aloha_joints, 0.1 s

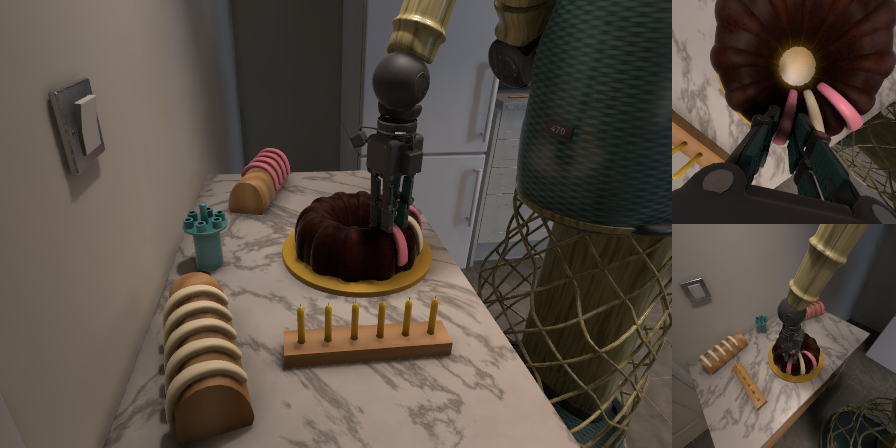R joints 150 -14 16 123 8 -25 96, 580 -32 117, 0 -1 -100, -99 -13 0, 23. Torso joints 662. Base. Camera 1012 528 462, -45 -77 -46, -87 49 2
[2.623, -0.244, 0.276, 2.145, 0.142, -0.434, 1.672, 0.20, 0.662, 0.000, 0.000, 0.000]

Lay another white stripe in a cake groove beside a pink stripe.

[2.629, -0.243, 0.276, 2.145, 0.142, -0.440, 1.672, 0.29, 0.662, 0.000, 0.000, 0.000]
